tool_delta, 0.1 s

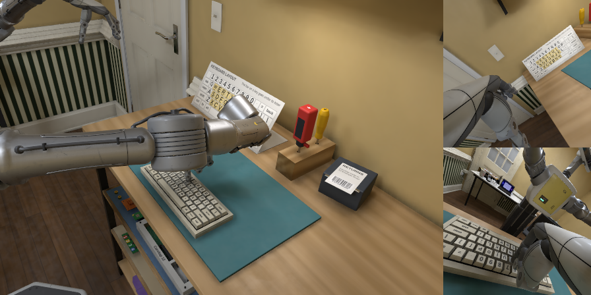R -64 623 725, -19 98 -7, -91 -21 -35, 0, tips 22 47 87, 19 51 134, 6 47 81, -11 44 72. L -398 381 1150, 0 100 0, -80 0 -60, 104, tips 9 10 133, 25 -112 135, 7 -113 135, -11 -113 131. Base. Camera 675, 3 58 81, 100 -5 0

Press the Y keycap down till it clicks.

R500497512500500500500t500501500i500501501m500499500r500500500 L500500500500500500500 B500500500
